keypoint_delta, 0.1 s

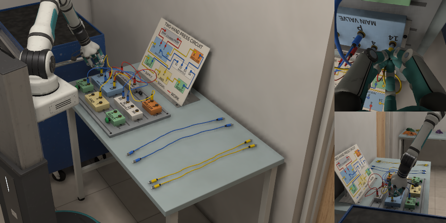R -354 1246 2304, 39 92 2, 28 -14 95, 7, tips 0 -12 147, 11 -4 147, 7 10 148, -6 9 147, -11 -4 147. Base. Camera 1346, 0 55 83, 100 0 0

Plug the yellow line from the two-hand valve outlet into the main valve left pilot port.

R500508499498501505494503491t500502499i499500499m499498499r500489495l510509493 B500500500
